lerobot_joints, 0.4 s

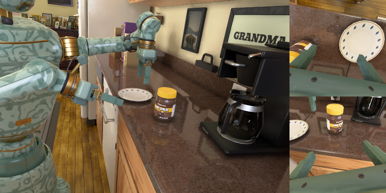R joints 86 16 -71 105 -143 51 -3, 545 160 99, 38 83 -41, 92 -30 25, 110. L joints 121 64 -84 102 157 -142 -30, 490 376 129, -1 0 -100, -82 57 1, 95. Torso joints 224. Camera 980 -222 344, -57 73 -36, 76 64 10
{"right_j1.pos": 85.5, "right_j2.pos": 16.2, "right_j3.pos": -71.3, "right_j4.pos": 105.1, "right_j5.pos": -142.7, "right_j6.pos": 51.3, "right_j7.pos": -3.0, "right_grip.pos": 100, "left_j1.pos": 120.7, "left_j2.pos": 64.2, "left_j3.pos": -84.2, "left_j4.pos": 102.0, "left_j5.pos": 156.8, "left_j6.pos": -141.6, "left_j7.pos": -29.6, "left_grip.pos": 86, "t1.pos": 223.9}

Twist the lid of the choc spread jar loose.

{"right_j1.pos": 70.5, "right_j2.pos": 11.0, "right_j3.pos": -63.7, "right_j4.pos": 97.0, "right_j5.pos": -146.6, "right_j6.pos": 37.1, "right_j7.pos": 5.9, "right_grip.pos": 100, "left_j1.pos": 120.2, "left_j2.pos": 53.0, "left_j3.pos": -84.6, "left_j4.pos": 83.2, "left_j5.pos": 152.8, "left_j6.pos": -142.4, "left_j7.pos": -85.9, "left_grip.pos": 86, "t1.pos": 225.4}
